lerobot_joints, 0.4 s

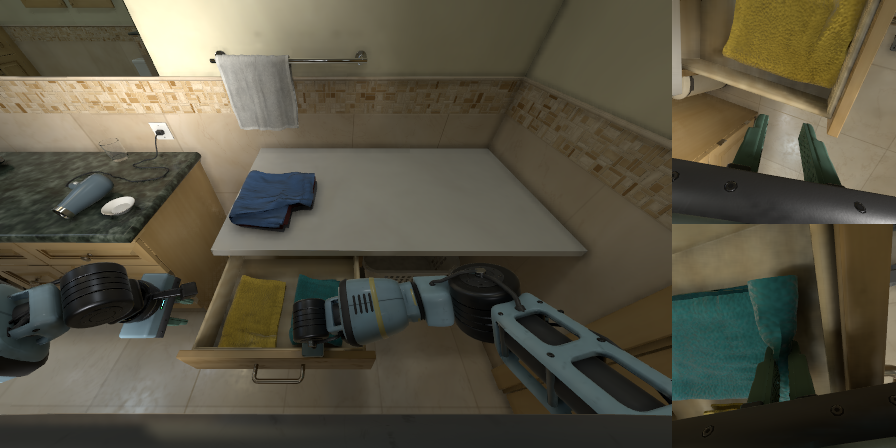R joints 84 3 -106 88 -131 74 7, 386 53 700, 18 1 -98, -98 -1 -18, 10. L joints 58 77 -57 131 54 -72 -33, 389 349 850, 28 1 -96, -96 -1 -28, 33. Torso joints 441. Base. Head 0 46. Camera 175 0 1355, 70 0 -72, 0 -100 0
{"right_j1.pos": 83.7, "right_j2.pos": 2.9, "right_j3.pos": -106.4, "right_j4.pos": 88.0, "right_j5.pos": -130.6, "right_j6.pos": 73.6, "right_j7.pos": 6.6, "right_grip.pos": 9, "left_j1.pos": 58.3, "left_j2.pos": 76.9, "left_j3.pos": -57.4, "left_j4.pos": 131.4, "left_j5.pos": 53.9, "left_j6.pos": -72.5, "left_j7.pos": -33.3, "left_grip.pos": 30, "t1.pos": 441.1, "forward.pos": 0.0, "left.pos": 0.0, "turn_left.pos": 0.0, "pan.pos": 0.1, "tilt.pos": 45.7}

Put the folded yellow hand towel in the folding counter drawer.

{"right_j1.pos": 83.5, "right_j2.pos": 2.8, "right_j3.pos": -106.3, "right_j4.pos": 87.2, "right_j5.pos": -129.7, "right_j6.pos": 73.4, "right_j7.pos": 5.7, "right_grip.pos": 5, "left_j1.pos": 58.3, "left_j2.pos": 76.9, "left_j3.pos": -57.4, "left_j4.pos": 131.4, "left_j5.pos": 53.9, "left_j6.pos": -72.5, "left_j7.pos": -33.3, "left_grip.pos": 30, "t1.pos": 441.2, "forward.pos": 0.0, "left.pos": 0.0, "turn_left.pos": 0.0, "pan.pos": 0.0, "tilt.pos": 45.7}
